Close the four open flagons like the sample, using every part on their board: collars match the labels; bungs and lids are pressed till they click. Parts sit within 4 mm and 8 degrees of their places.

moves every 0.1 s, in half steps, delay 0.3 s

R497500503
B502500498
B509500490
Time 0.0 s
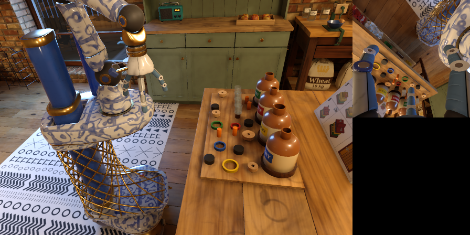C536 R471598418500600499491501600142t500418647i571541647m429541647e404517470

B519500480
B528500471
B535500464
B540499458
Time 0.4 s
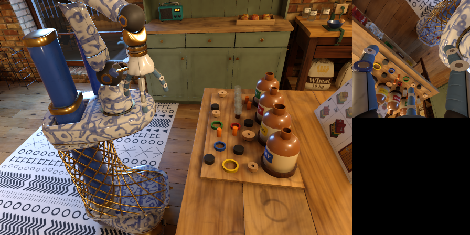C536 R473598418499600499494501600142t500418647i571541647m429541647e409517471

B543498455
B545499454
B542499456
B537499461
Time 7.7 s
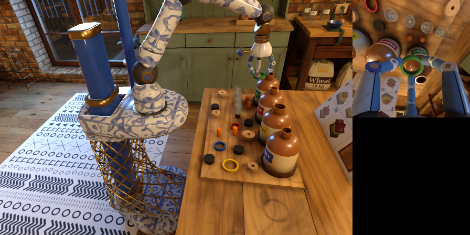C536 R595615486507600501542496590047t500471646i528516646m472516646e509530483

R506524506
R498518501
R496508499
hold
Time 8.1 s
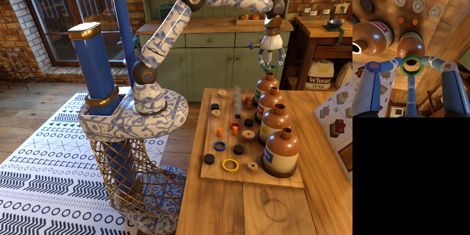C536 R604615492509600501542495590047t500471646i528516646m472516646e514535485

Ri483492494m517492494
R496500499
hold
hold
hold
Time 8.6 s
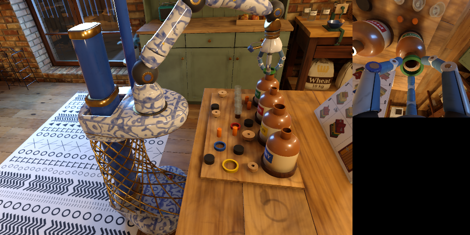C536 R604616492510599502542494590047t500471646i528516646m472517646e514535485

hold
R497504499499500498500
R499506498
R497508499
hold
R496506501
R498506501
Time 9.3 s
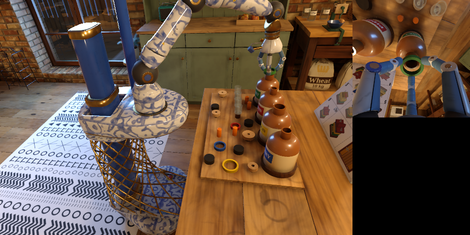C536 R605617491511599501542494590047t500471646i528516646m472517646e514535485

R498506501
R500506500
R498506501499500504500
R498510501499500509500
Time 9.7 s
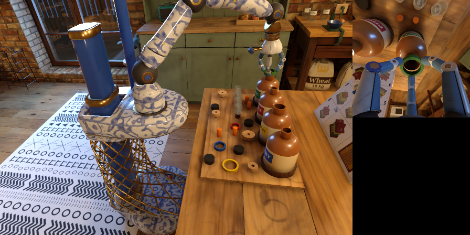C536 R605618491510599501542494590047t500471646i528516646m472517646e515535485

R498518501498500513500
R497526499498500513500t500512496i482492493
R497530499499500509500
R496528501499500504500
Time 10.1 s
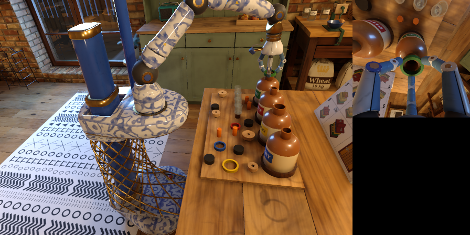C536 R605620491505600501542498591047t500471646i528516646m472517646e519539486

R494518502
hold
hold
Rt500509497i487494496m513494496
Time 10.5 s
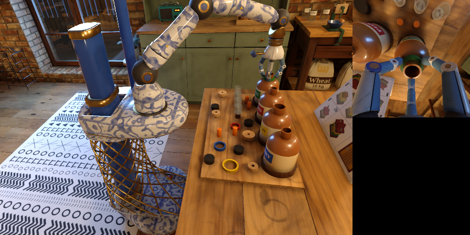C536 R605625491500600500542500591047t500471646i527517646m472517646e522542486

R496502499t500503499i495498499m505498499
R496500501t500499500i501500500m499500500
R496500501i501500500m499500500
Rt500498500i501501500m499501500
R496496499t500498500i501501500m498501500
R494478500500498500500t500497500i502502500m497502500
R494458500500496500500
R494442500499494498500t500497500i501500500m499500500
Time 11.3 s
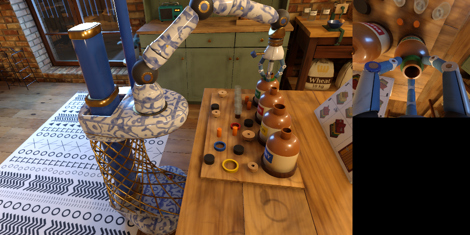C536 R606625491500600500542500591051t500469646i530518647m470518646e522542486

R489440504500494500500t500497500m501499500
R465464515500492500500
R439496526500492500500
R417522537500492500500e466476517
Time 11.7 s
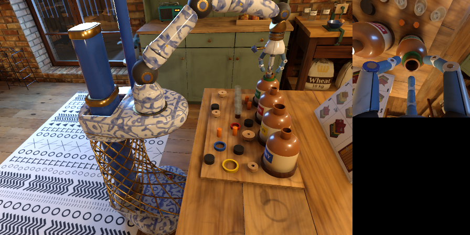C536 R605614492500600500539500592057t500465647i531519647m468519647e519539485

R405538543498494501500
R399546547498494501500
R399550545500492500500
R402554542501492502500
